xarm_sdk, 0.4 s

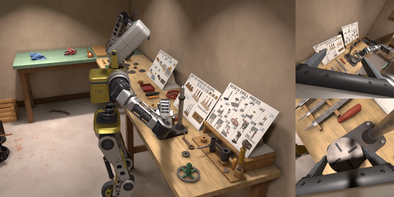R 342 -32 83, 9 41 -91, 98 -21 1, 110. L 246 320 601, 67 -54 -50, -64 -77 -3, 110. Base. Camera 14 -1520 1005, 13 89 -44, 99 -14 1
right.set_servo_cartesian([342.1, -32.2, 82.6, 179.7, -24.6, 78.2])
right.set_gripper_position(850)
left.set_servo_cartesian([245.8, 320.0, 600.5, -176.4, -59.9, -42.9])
left.set_gripper_position(850)
base.move(0.0, 0.0, 0.0)

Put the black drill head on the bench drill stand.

right.set_servo_cartesian([346.9, -58.5, 135.1, 182.9, -20.3, 64.0])
left.set_servo_cartesian([245.7, 320.0, 600.6, -176.4, -59.9, -42.9])
base.move(-0.1, 0.0, 0.0)
